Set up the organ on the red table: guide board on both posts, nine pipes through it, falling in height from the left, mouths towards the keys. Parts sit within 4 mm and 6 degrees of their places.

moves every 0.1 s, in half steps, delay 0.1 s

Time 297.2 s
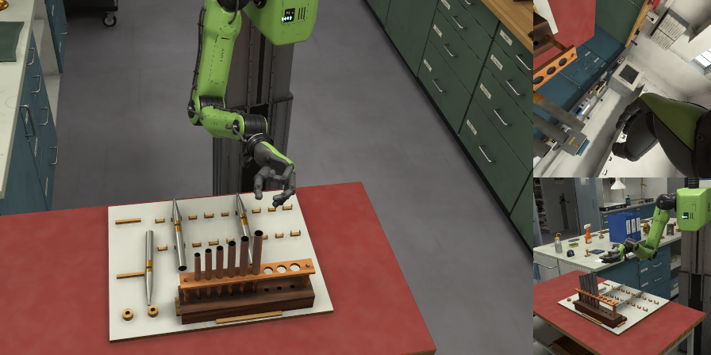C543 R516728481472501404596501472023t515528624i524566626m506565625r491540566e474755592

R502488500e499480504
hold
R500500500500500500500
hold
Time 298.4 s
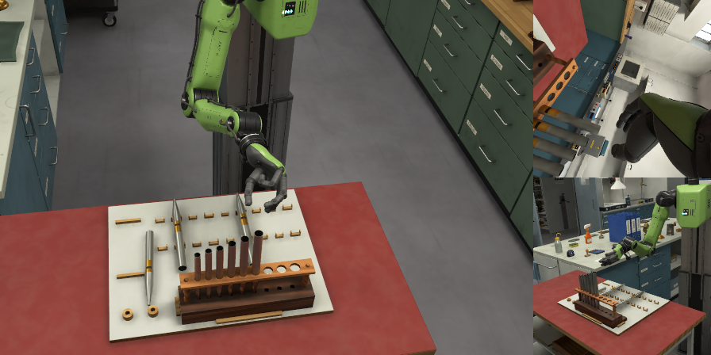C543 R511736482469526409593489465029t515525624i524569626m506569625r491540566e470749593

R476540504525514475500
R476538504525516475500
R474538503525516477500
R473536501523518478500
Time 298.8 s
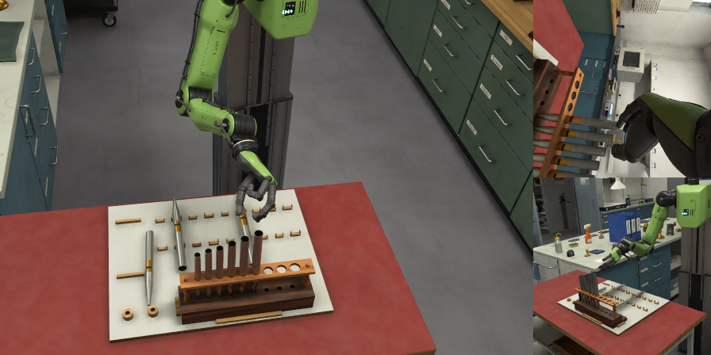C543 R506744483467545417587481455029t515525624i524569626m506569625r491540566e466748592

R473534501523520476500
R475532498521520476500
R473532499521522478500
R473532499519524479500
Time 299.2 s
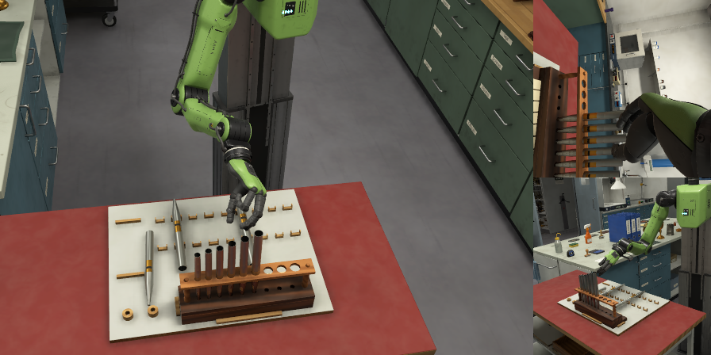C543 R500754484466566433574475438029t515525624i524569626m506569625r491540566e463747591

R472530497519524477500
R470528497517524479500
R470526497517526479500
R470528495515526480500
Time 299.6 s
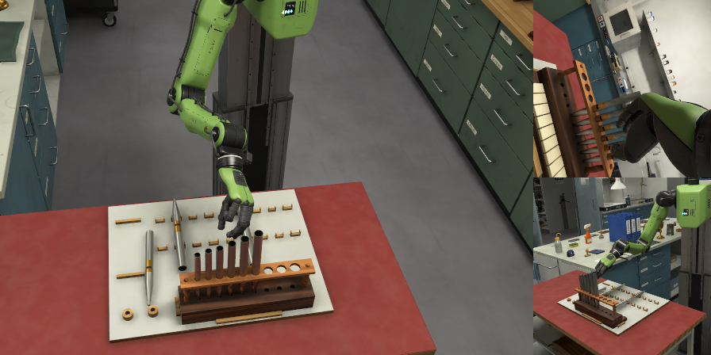C543 R493761484467579449557473422029t515525624i524569626m506569625r491540566e460746589

R470528495515528480500
R468528498515528480500
R468526498514530482500
R466526496514530482500
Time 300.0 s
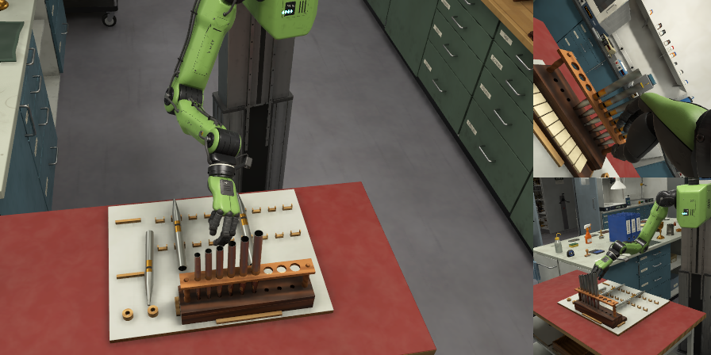C543 R487767484471589465536476410029t515525624i524569626m506569625r491540566e459744587

R466526496512530482500
R467526498510530483500
R467526500510532483500
R465526501511534485500
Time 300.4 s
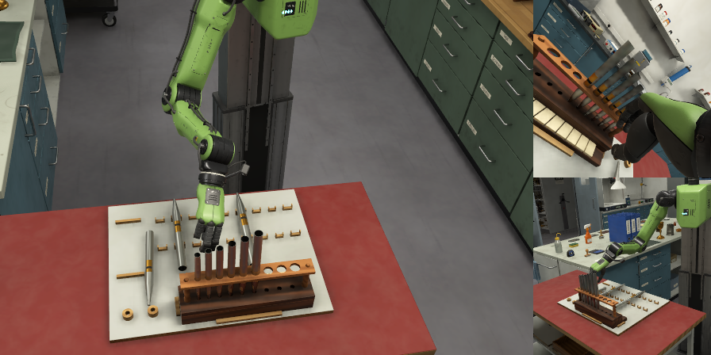C543 R480773484477595478511481403029t515525624i524569626m506569625r491540566e458743585

R465526501511534485500
R465526501509534485500
R466526503509534487500
R464524505509534487500
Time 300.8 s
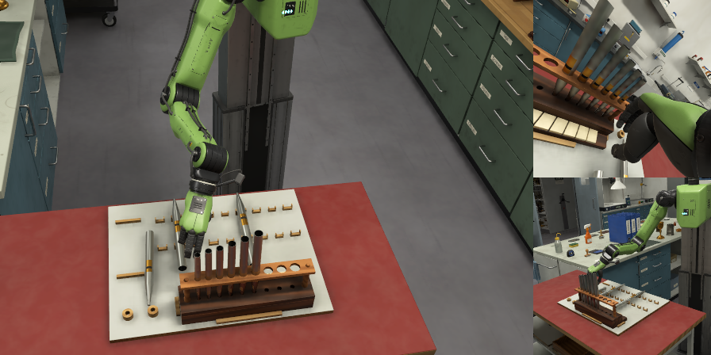C543 R474779485484598489488487402029t515525624i524569626m506569625r491540566e457741583

R464524505507534488500
R465524507508534490500
R467526507508534490500
R467524508506536490500
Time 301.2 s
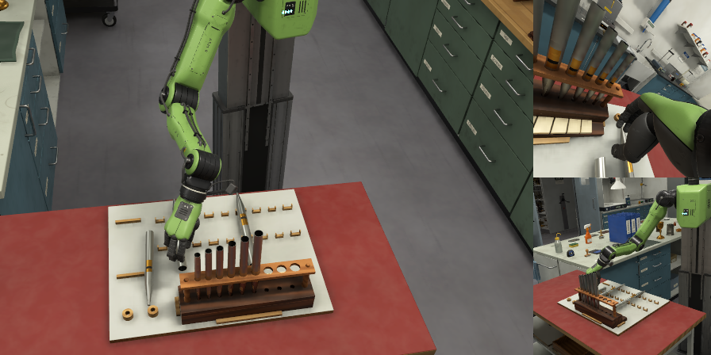C543 R466785487492600499460496409029t515525624i524569626m506569625r491540566e456740581

R465522509506536490500
R466522511504536493500
R466520511504536493500
R466520513504536493500
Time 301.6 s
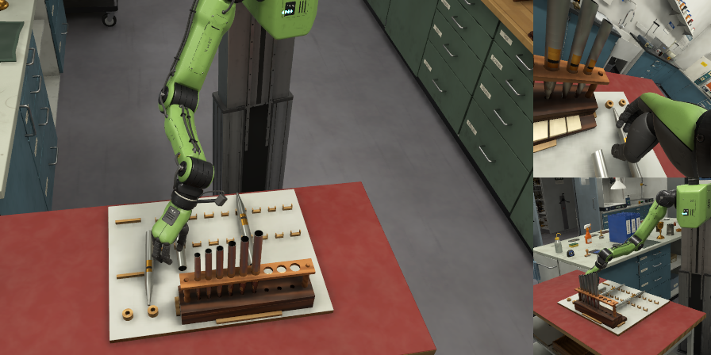C543 R460790489500600504437503422029t515525624i524569626m506569625r491540566e456739579

R468518512502538493500
R468518512503538495500
R468516512503536495500
R469514514501536498500
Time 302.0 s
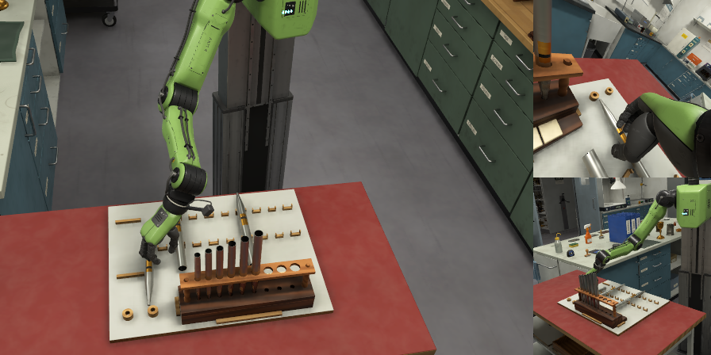C543 R453794491506600506418508443029t515525624i524569626m506569625r491540566e456738577

R469514516501538498500
R471514516501538498500
R473512515501536498500
R476510512500530500500
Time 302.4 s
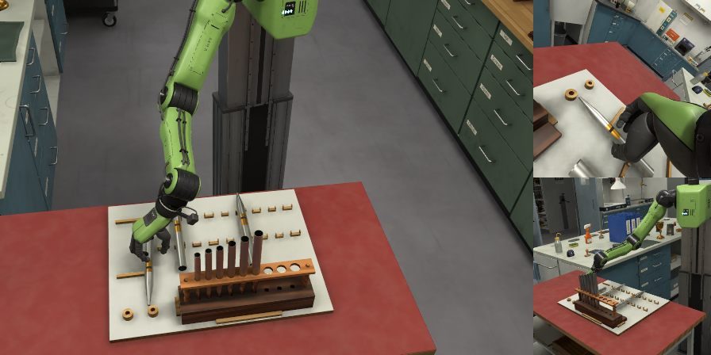C543 R447797494509599504406510467029t515525624i524569626m506569625r491540566e457736575

R478510512500526500500
R484510510500520500500
R489508507500516500500
R495506503
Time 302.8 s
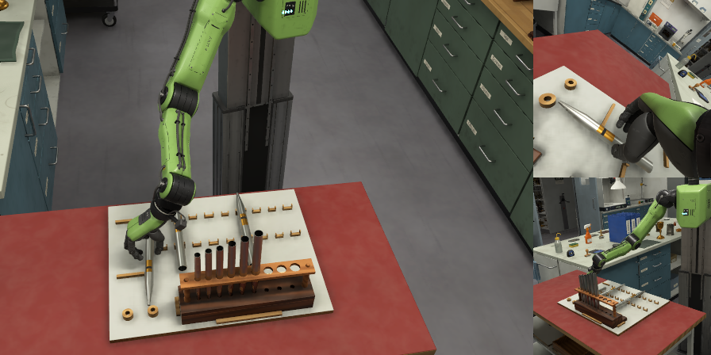C543 R443800496510599503402511484029t515525624i524569626m506569625r491540566e457735573

R498502500
R500500500500500500500
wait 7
R499512502
R499524504500502498500
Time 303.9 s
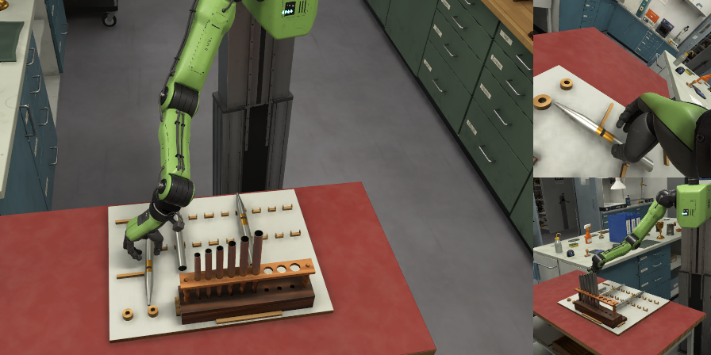C543 R443800497511599502401511487029t515525624i524569626m506569625r491540566e457735572

R501530504499502496500
R502528500
R502522500500500498500
R500514500500500498500
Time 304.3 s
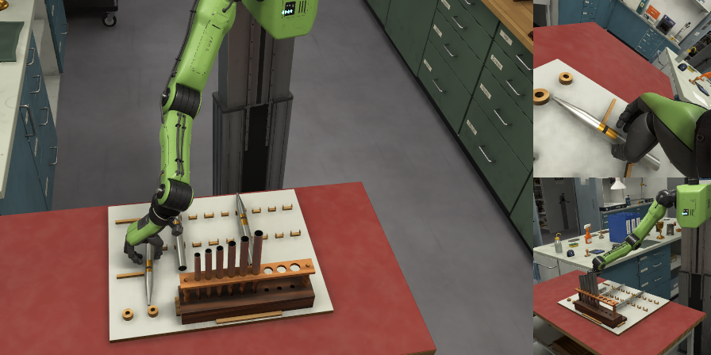C543 R443806497513599502402513488029t515525624i524569626m506569625r491540566e459735572

R500508502
hold
hold
Rt500506500i500495500m500495500
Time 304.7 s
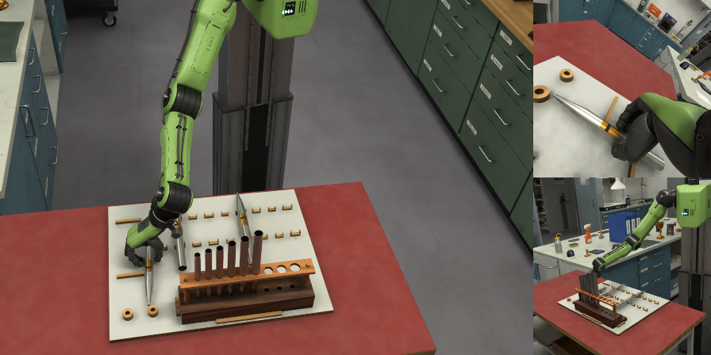C543 R443808497513599501402513488029t515525624i524569625m506569625r491540566e459736571

hold
R500502500i500494500m500495500
Rt500499500i500494500m500495500
Ri500493500m500495500
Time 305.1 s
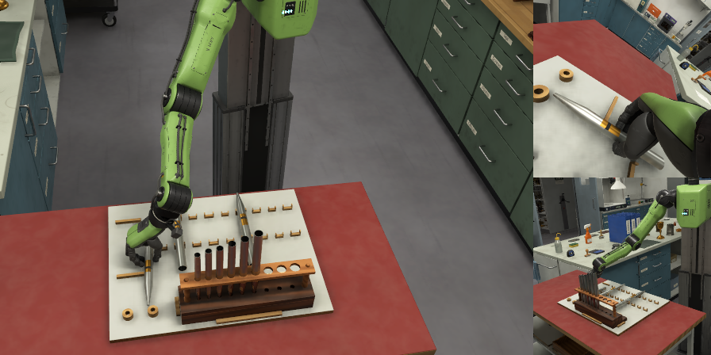C543 R443808497513599502402513488021t515529624i524566626m506565625r491540566e459736572

Ri500493500m500500499
Ri499492499m500502500
Rt501508498i499496498m500497499
Rt502518495i498493497m500491497r499501498
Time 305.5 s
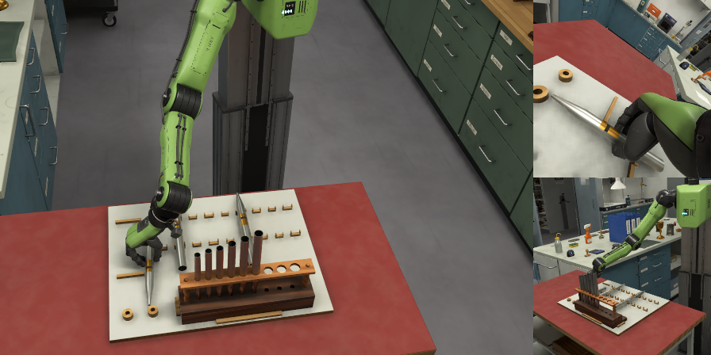C543 R442808497513599502402513488020t515526625i524560627m506563625r491540566e459735572

R502500500t503527491i498489495m500487495r500500497
Rt503526491i497487495r500500497
Ri497486495m499488495r500500497
Rr500500497
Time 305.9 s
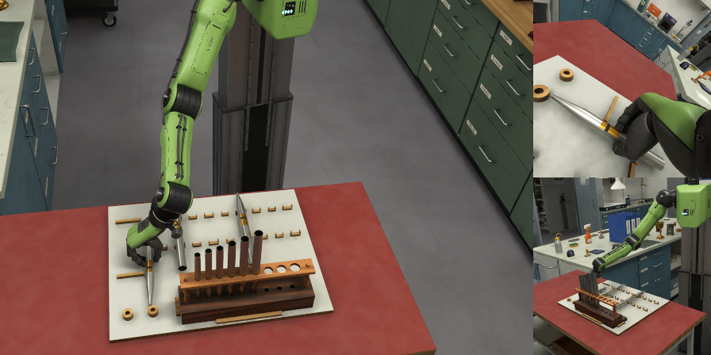C543 R443808497513599502402513488015t515529624i524560626m507560625r490540563e460736571

Rr500500497
Rr500501497
Rr500498502
Rr500498502
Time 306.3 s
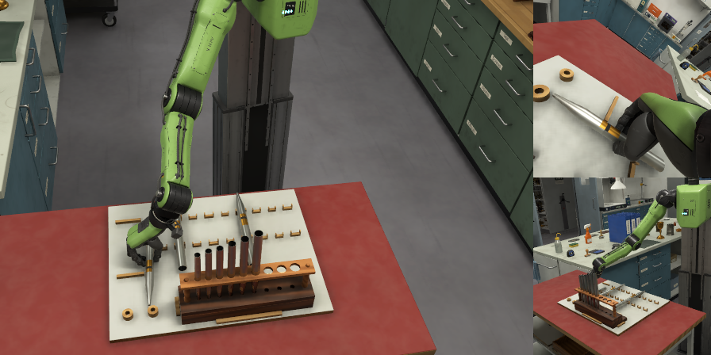C543 R443808497513599502402514488015t515529624i523560626m506560625r490540559e460736571

hold
Rr500498502
hold
Rr500498502
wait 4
R500492500
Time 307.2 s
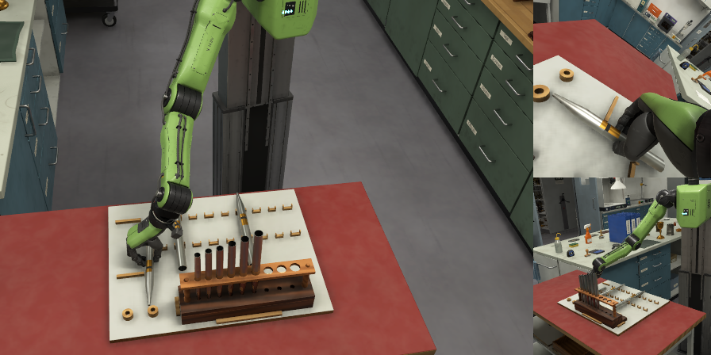C543 R443808497513599502402514488015t515529624i523560626m506560625r490536563e460736571

R500480500500500502500
R500466500501500504500
R500458502501502504500
R500460502499502504500
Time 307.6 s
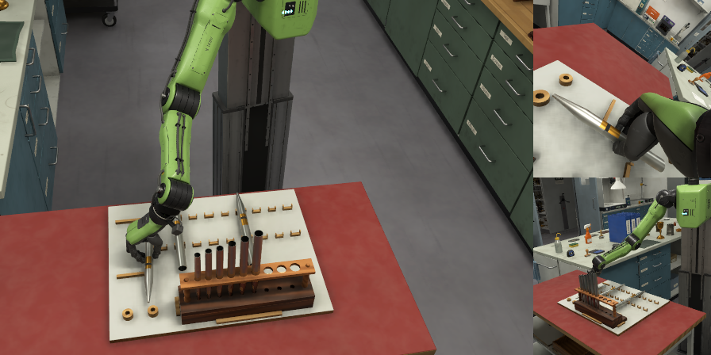C543 R443804497512599502401512488015t515529624i523560626m506560625r490536563e458735572

R502466500
R502480500500500502500
hold
hold
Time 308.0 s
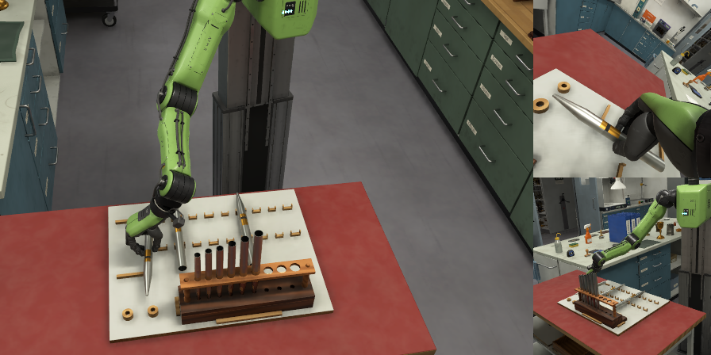C543 R443797497509600502401510489015t515529624i523560626m506560625r490536563e456735573

R502496500502494501500
R504490501502484501500
R507484502503474503500
R511480503501468506500
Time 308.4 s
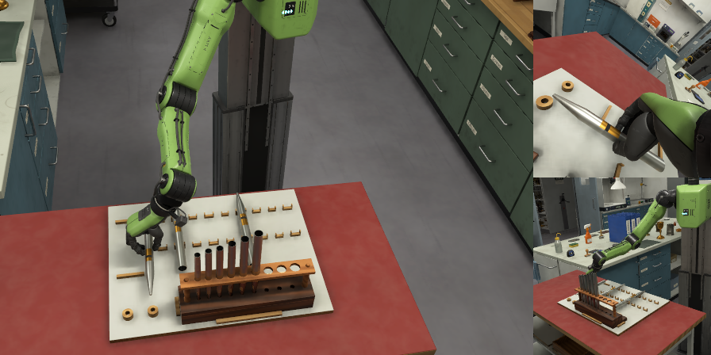C543 R443796497509600504402509484015t515529624i523560626m506560625r490536563e456735574

R515474500501464506500
R518472499501462506500
R524474496499462504500
R527476493497462505500
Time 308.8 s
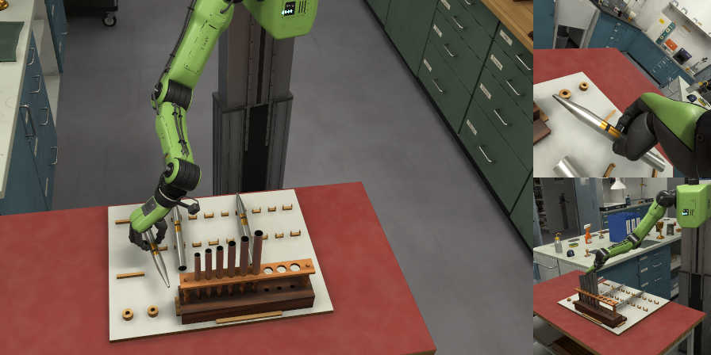C543 R446791497502600506410505456015t515529624i523560626m506560625r490536563e452736578

R529478491499462504500
R530478488499462504500
R532482488497462505500
R534486487497462505500
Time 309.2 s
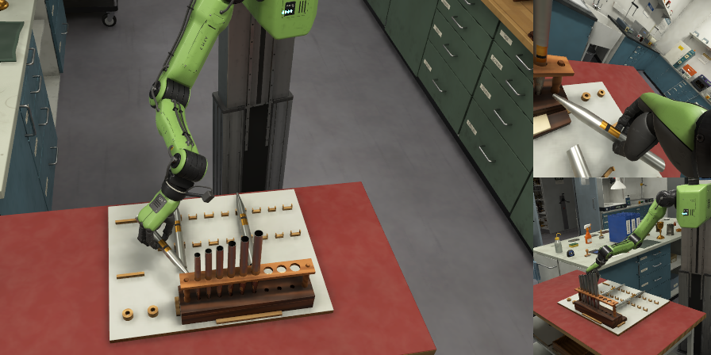C543 R452786495497600505426501433015t515529624i523560626m506560625r490536563e450737581

R536490487497464505500
R537492484497462505500
R539492484496462507500
R539492484496462507500
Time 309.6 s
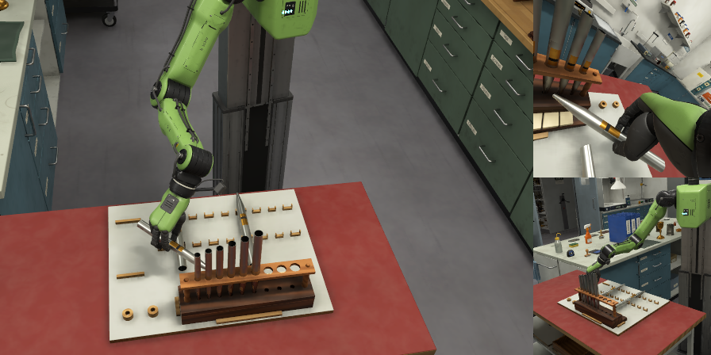C543 R458784492492600502444497417015t515529624i523560626m506560625r490536563e451738583

R542494485496464507500
R542494485494464508500
R544492485494464508500
R544492487494464510500
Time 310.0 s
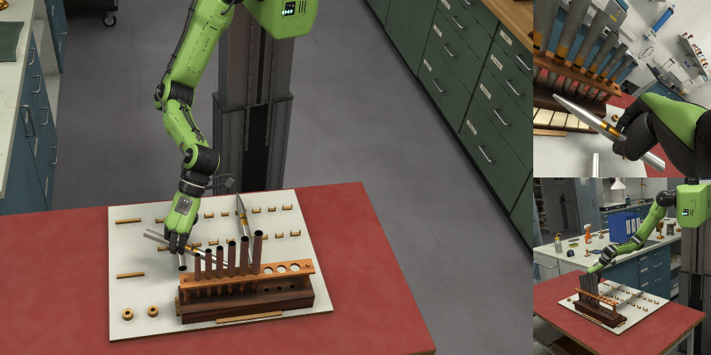C543 R466782489487599496469492405015t515529624i523560626m506560625r490536563e453740584

R546488488492464510500
R547488492490464511500
R548486494488464511500
R548482496489466513500
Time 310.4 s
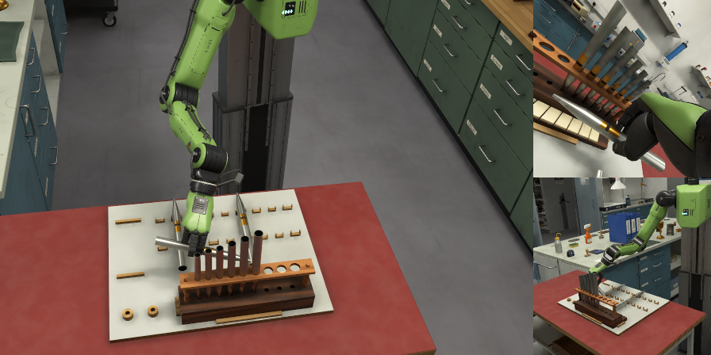C543 R476780485481597484500484401015t515529624i523560626m506560625r490536563e456742585

R551478497489466513500
R551476499487466514500
R550474504485468514500
R549470506485468514500
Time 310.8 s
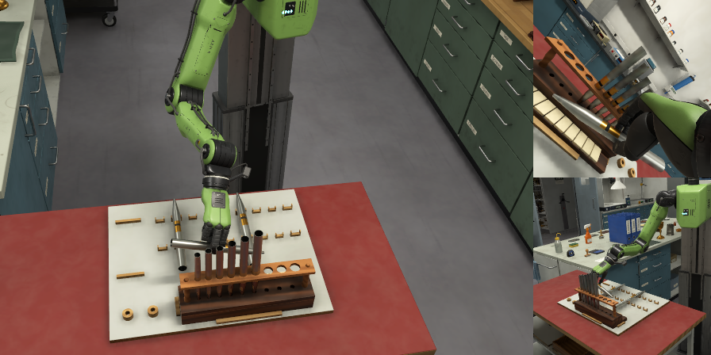C543 R486775484476592470526477406015t515529624i523560626m506560625r490536563e459744587

R548466508483470515500
R546466511484470517500
R546464511482470517500
R544462511480472518500
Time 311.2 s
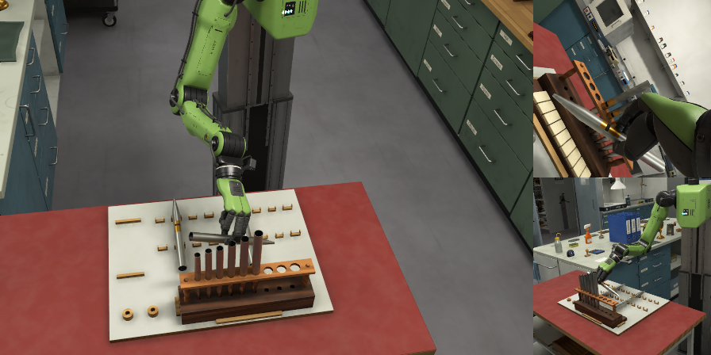C543 R496768485474585454550471418015t515529624i523560626m506560625r490536563e462746590

R540460512480474518500
R538460511480476520500
R535462509479476522500
R533462508477478522500
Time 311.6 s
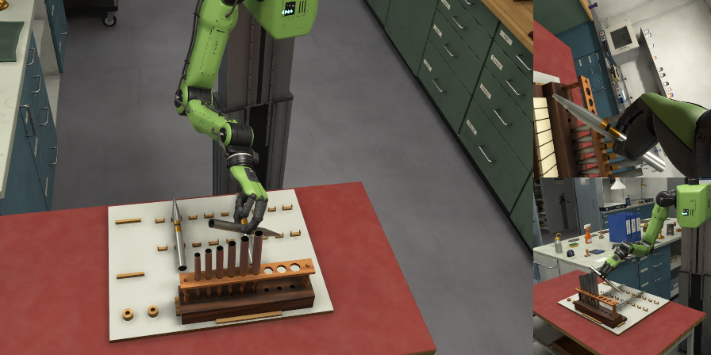C543 R504758486473573437568468434015t515529624i523560626m506560625r490536563e465748593

R530464505477480522500
R530466503477480522500
R526468497475482523500
R525470494475484523500
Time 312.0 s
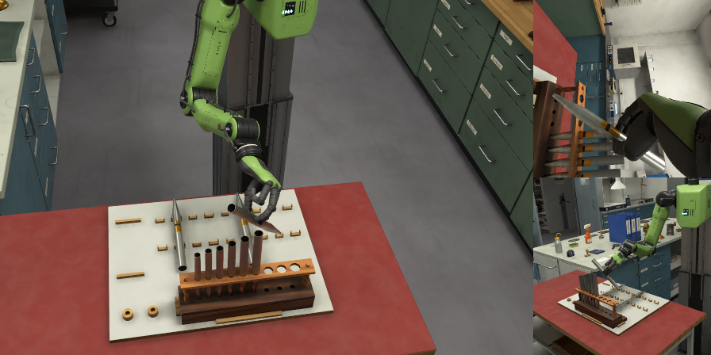C543 R510750486472556422582471451015t515529624i523560626m506560625r490536563e468750595

R524474490475486525500
R521478486474488527500
R520480482474488527500
R521484478474490527500
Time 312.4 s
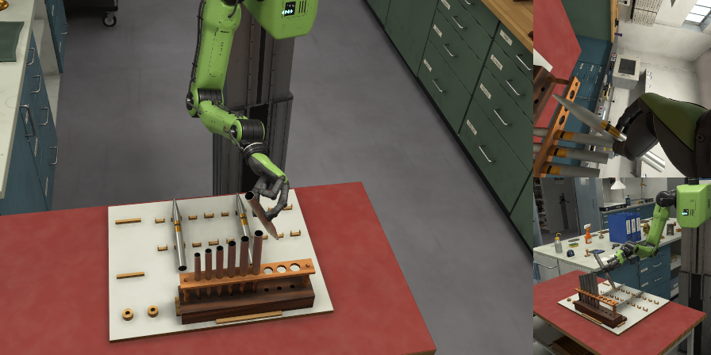C543 R515745484472538412590479463015t515529624i523560626m506560625r490536563e473751596

R520490474474492527500
R520494472475494525500
R515500471479496522500
R513504472482498519500
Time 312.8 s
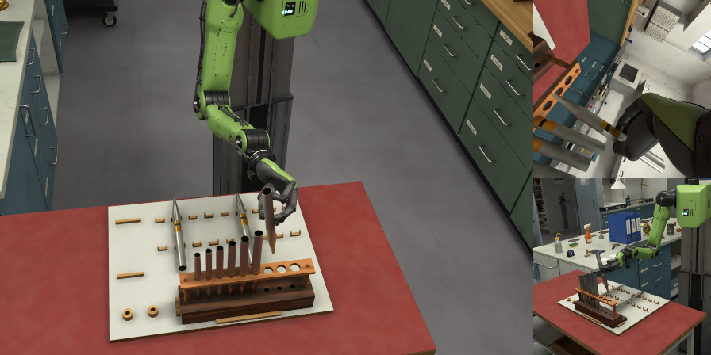C543 R519741477472513405596493471015t515529624i523560626m506560625r490536563e478751594

R508506475487498516500
R503508481492500510500
R501506489495500505500
R501504496
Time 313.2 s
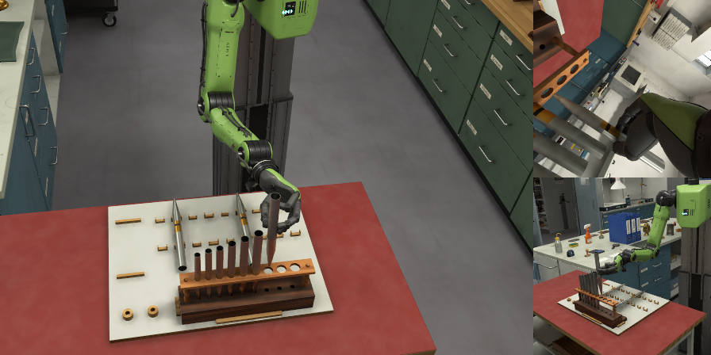C543 R520742472472502404596500472015t515529624i523560626m506560625r490536563e481750591

hold
hold
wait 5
R500506500
R500514500498500500500
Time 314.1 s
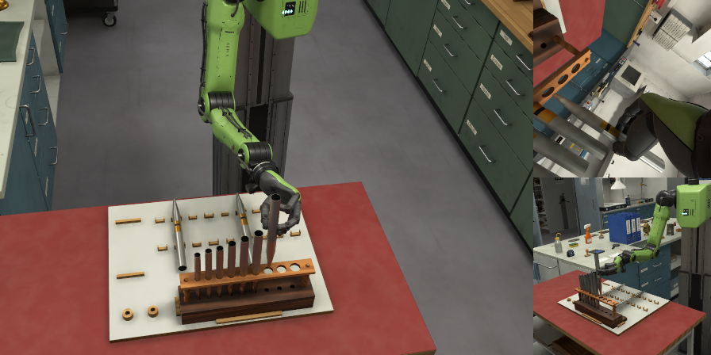C543 R520743472472501404596500472015t515529624i523560626m506560625r490536563e481750590

R500522500
R500528502
R500532502
R500536500500500500500
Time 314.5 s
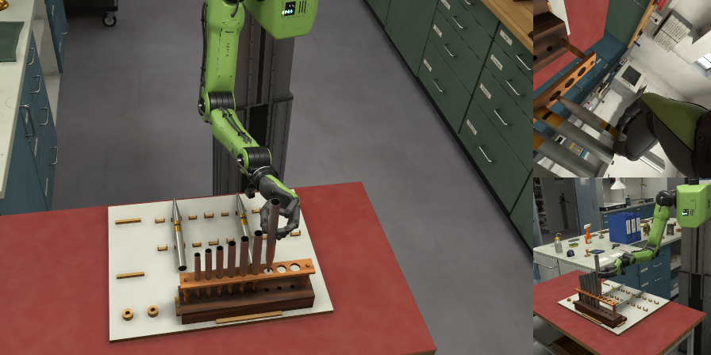C543 R520746472473500404596500473015t515529624i523560626m506560625r490536563e482751591

R500538500
R500540500
R500540502
R502538501
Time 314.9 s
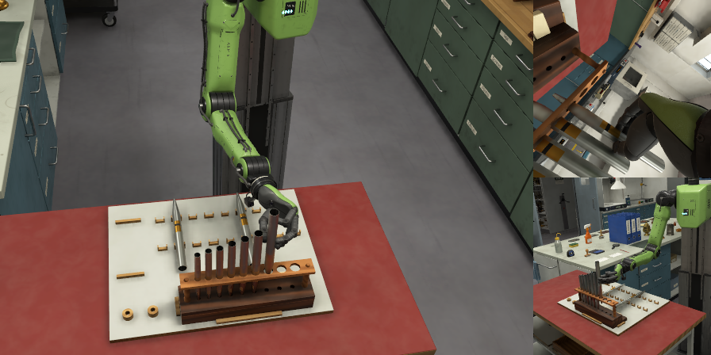C543 R520754472473500404596500473015t515529624i523560626m506560625r490536563e482751592

R502532501
R500526500500500500500
R500522500
R500518500
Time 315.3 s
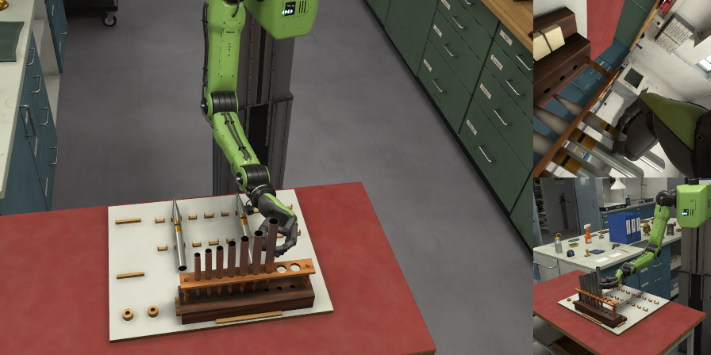C543 R520762472473500404596500473015t515529624i523560626m506560625r490536563e483751592

R500516500
R500514502
R500514502
R500514500
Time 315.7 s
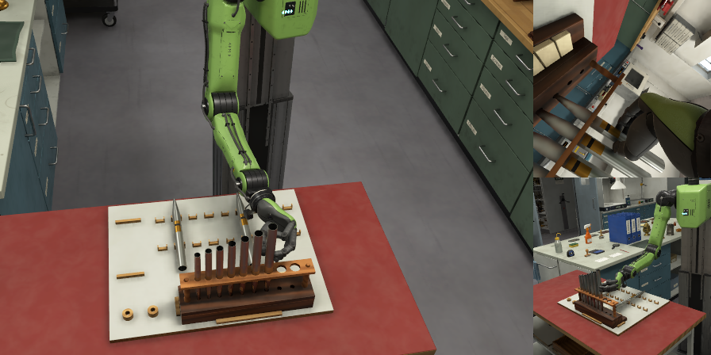C543 R520766472473500404596500473015t515529624i523560626m506560625r490536563e484751592

R500510500
R500506500
R502504500
hold
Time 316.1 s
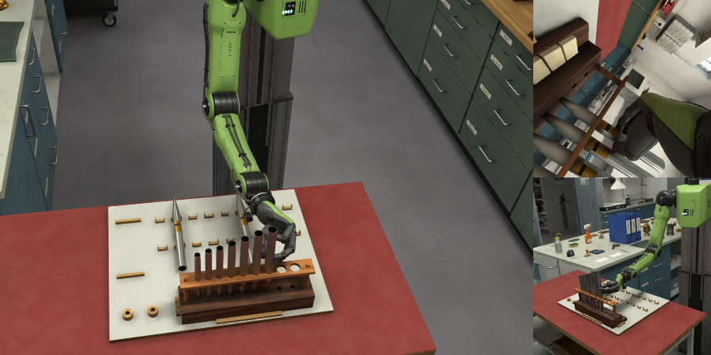C543 R520768472473500404596500473015t515529624i523560626m506560625r490536563e484751592

R500502502
hold
hold
hold
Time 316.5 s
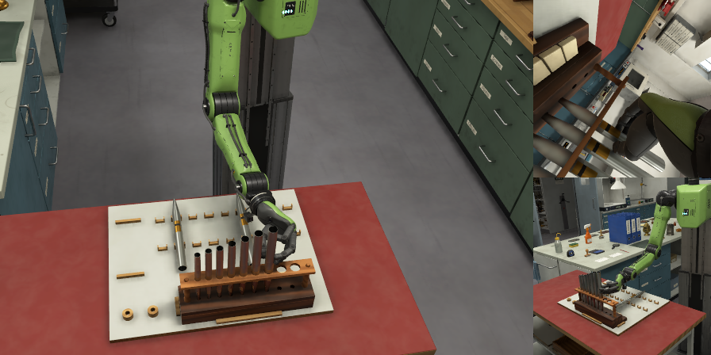C543 R521768472473500404596500473015t515529624i523560626m506560625r490536563e485751591

Rt501513497i499493498m500494498r500499501
Rt501500500i500499500m500499500r500501500
Rt500499500i500501500m500501500r500501500
Rt500498500i500503500m500503500
R500502500t500497500i500504500m500504500r500499500
hold
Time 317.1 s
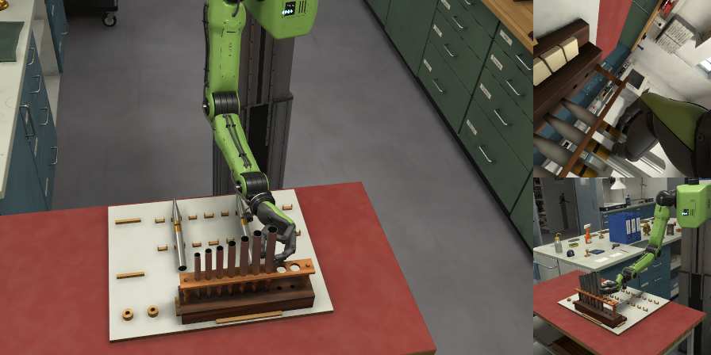C543 R520769472473501404596500473021t514527624i523562626m506562625r490536564e485751592

hold
hold
R502498500
hold
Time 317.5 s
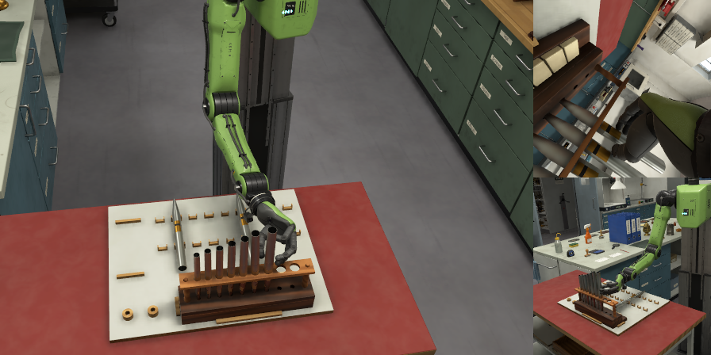C543 R520769472473501404596500473025t514524624i523565626m506565625r490535564e485751592

R502496501
R504492507t500501500i500503500m500501500r500501500
R503490514t501503500i500502500r500503501
R505490519500498500500i500501499m500501500r500504502
